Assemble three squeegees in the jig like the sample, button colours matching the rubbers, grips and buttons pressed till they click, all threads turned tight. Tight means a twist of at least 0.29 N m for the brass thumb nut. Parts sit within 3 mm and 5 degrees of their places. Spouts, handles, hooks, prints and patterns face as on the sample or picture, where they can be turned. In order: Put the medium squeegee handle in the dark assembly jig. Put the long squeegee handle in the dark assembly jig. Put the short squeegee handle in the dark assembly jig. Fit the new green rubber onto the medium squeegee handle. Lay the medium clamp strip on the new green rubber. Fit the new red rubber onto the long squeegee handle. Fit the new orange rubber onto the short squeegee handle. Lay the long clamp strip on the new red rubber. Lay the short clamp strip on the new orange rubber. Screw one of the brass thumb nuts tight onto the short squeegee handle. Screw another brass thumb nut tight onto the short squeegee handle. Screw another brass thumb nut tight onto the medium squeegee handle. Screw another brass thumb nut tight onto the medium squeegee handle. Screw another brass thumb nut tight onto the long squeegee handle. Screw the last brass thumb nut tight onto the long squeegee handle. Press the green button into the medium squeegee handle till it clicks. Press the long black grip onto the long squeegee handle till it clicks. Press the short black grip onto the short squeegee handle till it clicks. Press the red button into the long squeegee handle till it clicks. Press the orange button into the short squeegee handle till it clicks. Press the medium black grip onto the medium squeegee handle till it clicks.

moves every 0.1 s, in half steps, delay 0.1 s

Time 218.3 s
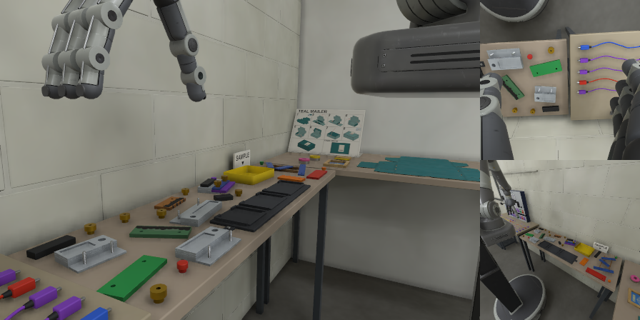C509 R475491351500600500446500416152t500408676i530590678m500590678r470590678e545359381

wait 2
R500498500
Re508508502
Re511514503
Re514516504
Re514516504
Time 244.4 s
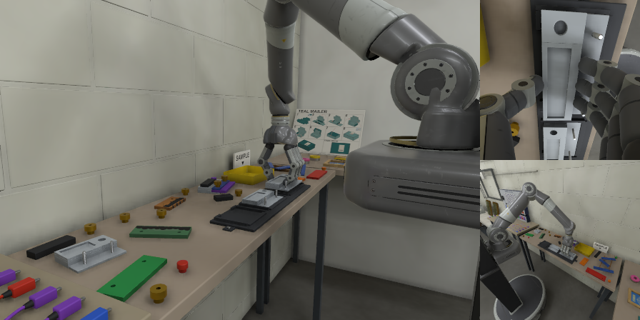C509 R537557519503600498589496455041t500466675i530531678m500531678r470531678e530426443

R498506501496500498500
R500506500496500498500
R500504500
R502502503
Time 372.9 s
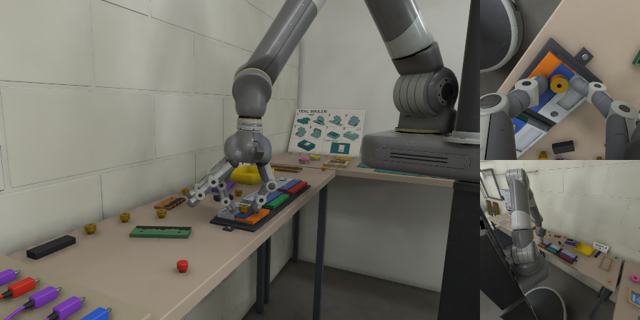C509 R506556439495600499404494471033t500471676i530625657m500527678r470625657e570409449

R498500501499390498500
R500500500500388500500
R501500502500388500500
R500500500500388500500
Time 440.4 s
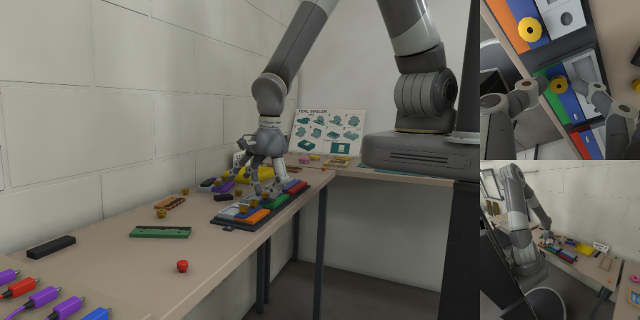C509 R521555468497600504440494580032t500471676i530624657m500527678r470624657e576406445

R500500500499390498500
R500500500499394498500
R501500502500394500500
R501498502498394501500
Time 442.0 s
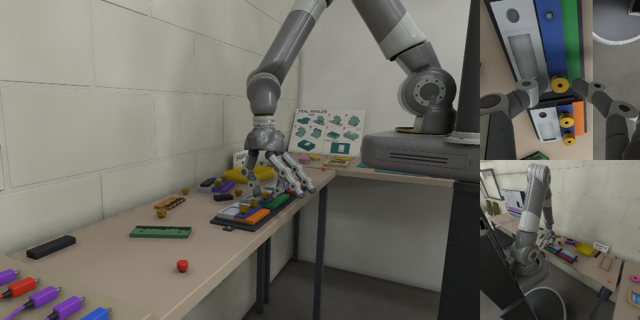C509 R521555468505600497584495446032t500471676i530624657m500527678r470624657e574405481

R502500499500460500500
hold
R500500500
hold
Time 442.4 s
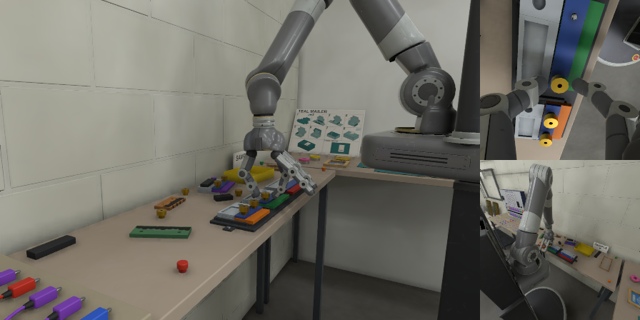C509 R521555468505600499595495469032t500471676i530624657m500527678r470624657e573406484

Rt500501500m500498500
Rt500504500m500495500
R500500500500504500500
R500500500500510500500t500504500m500495500
R500500500500514500500t500504500m500495500
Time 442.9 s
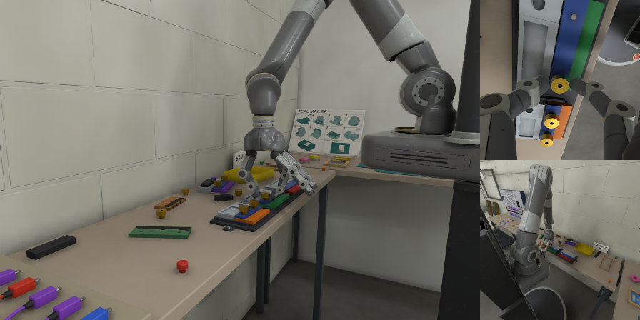C509 R521555468505600499594495467026t500474676i530624657m500523678r470624657e573406483

R500500500500530500500t500504500
R500500500500552500500t500500501m500498499
R500500500500576500500t500501499i500496504m500496498r500497503
R500500500500598500500i500494505r500495504e505492472
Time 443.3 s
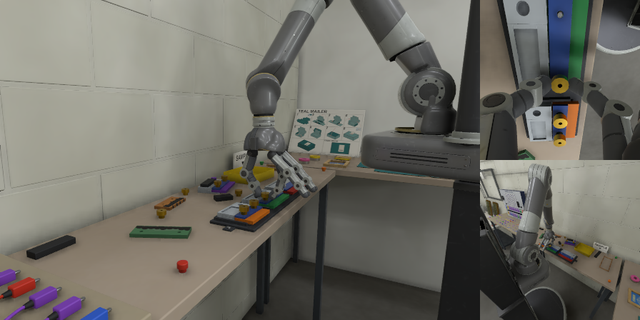C509 R521555468505600497584495445021t500476676i530624657m500521679r470624657e574406482

R500500500500608500500t500503499i500493506m500494499r500494505
R500498500500610500500i500493505r500493506
R501498502500610500500i500493505m500495499
R500500500500612500500i500494504r500493505
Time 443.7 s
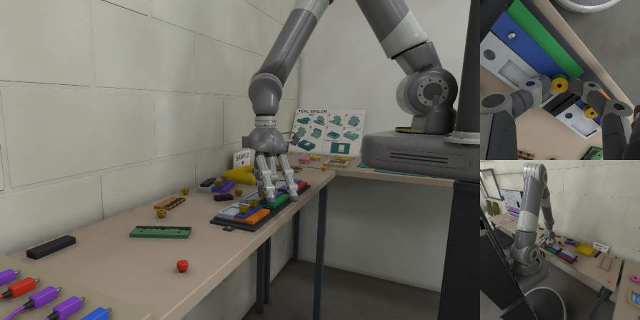C509 R521555468501600495519495402020t500476676i530617663m500519678r470618662e575404476

R500500500500612500500i500496503
R500500500501610502500
R500500500500610500500e505496453
R500500500500608500500
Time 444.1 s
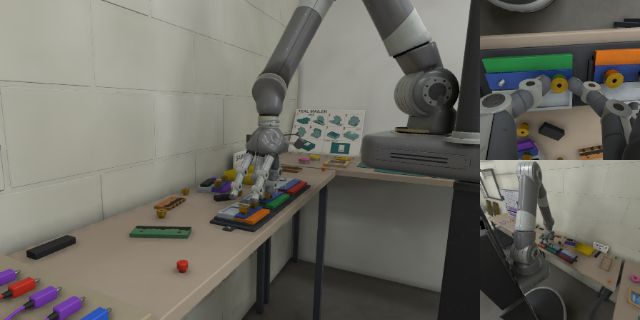C509 R521556468497600496438495422020t500476676i530612667m500519678r470611667e576403469

R500500500502606499500
R500500500502606499500
R500500500500606500500
R500500500500608500500
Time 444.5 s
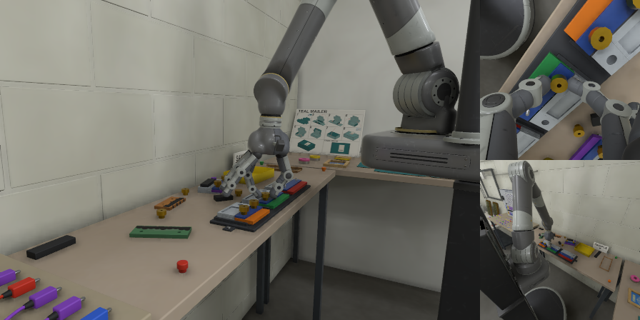C509 R521556468495600499402495483020t500476676i530611667m500519678r470611667e576403459

R500500500500612500500
R500500500500612500500
R500500500500610500500e496516437
R500500500502610499500
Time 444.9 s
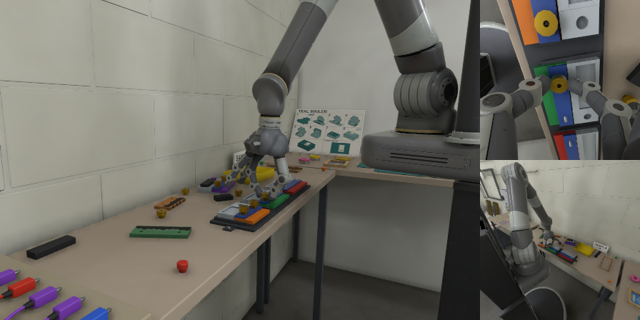C509 R521556468497600503430495571020t500476676i530611667m500519678r470611667e576405449

R499500498502612499500
R500500500501612502500
R500500500501610502500
R500500500502610499500
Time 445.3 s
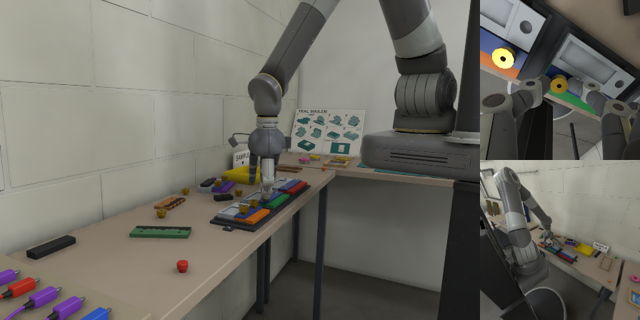C509 R521556468500600505508495600020t500476676i530611667m500519678r470611667e575410435

R498500501500610500500
R498500501500610500500
R500500500500612500500
R500502500500612500500
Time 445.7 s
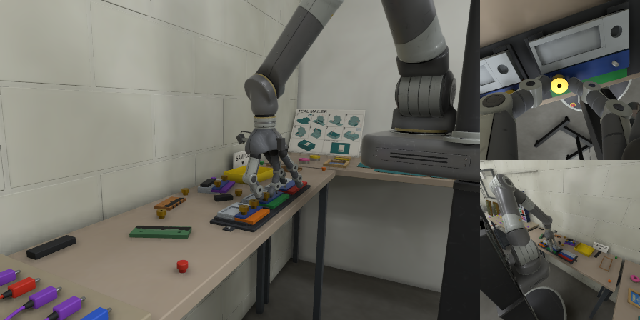C509 R521556468504600503574495567020t500476676i530611667m500519678r470611667e573417423

R498500501500610500500
R498500501500610500500
R500500500500598500500
R500500500500574500500i500499500r500499501
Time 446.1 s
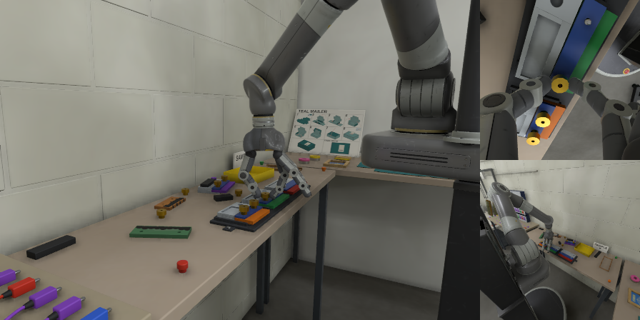C509 R521556468505600499597495477020t500477676i530611667m500520679r470611667e571427412

R501500502500546500500
R500500500500518500500
hold
hold
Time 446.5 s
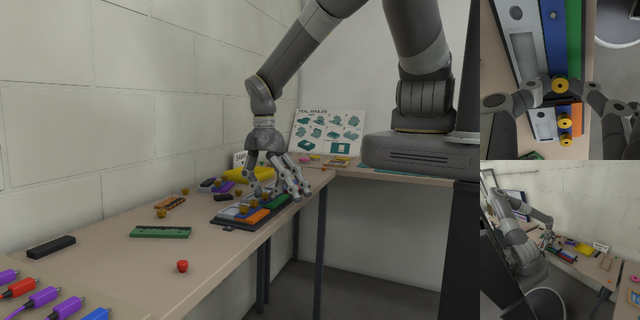C509 R521556468504600497581495442020t500477676i530610668m500520679r470611668e571432407

R500500500500494500500m500496499
R500500500500486500500t500501500m500499500
R500500500500464500500t500499500m500501500
R500500500500442500500t500498500m500502500
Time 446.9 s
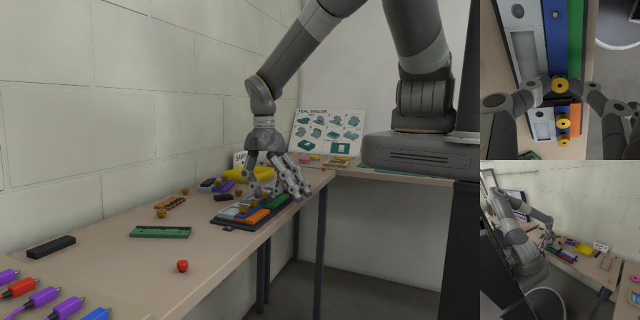C509 R521556468504600497583495445020t500477676i530610667m500520679r470610668e571431408

R501500502500418500500t500496500m500503500
R501500502500398500500t500495500m500504500
R500500500500390500500i500507496m500506500r500507495
R500500500500388500500i500509494m500504499r500510492
